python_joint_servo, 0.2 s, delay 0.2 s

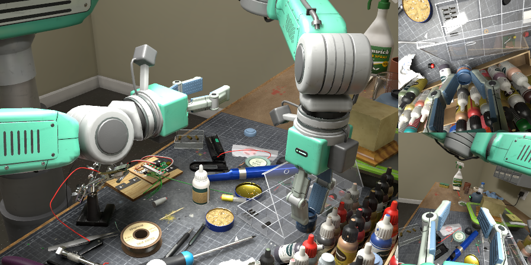R joints 75 19 76 101 57 -16 14, 415 157 195, 0 100 0, 100 0 0, 48. L joints 80 17 90 64 -97 -83 42, 624 141 72, -1 0 -100, 10 99 0, 24. Torso joints 327. Base. Camera 838 -309 440, -62 64 -46, 72 69 0
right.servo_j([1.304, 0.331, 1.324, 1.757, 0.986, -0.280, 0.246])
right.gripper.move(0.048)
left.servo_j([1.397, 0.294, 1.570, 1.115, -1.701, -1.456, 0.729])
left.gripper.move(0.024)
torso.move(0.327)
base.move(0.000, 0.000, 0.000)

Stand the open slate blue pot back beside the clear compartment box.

left.servo_j([1.341, 0.275, 1.569, 1.072, -1.739, -1.411, 0.711])
left.gripper.move(0.000)
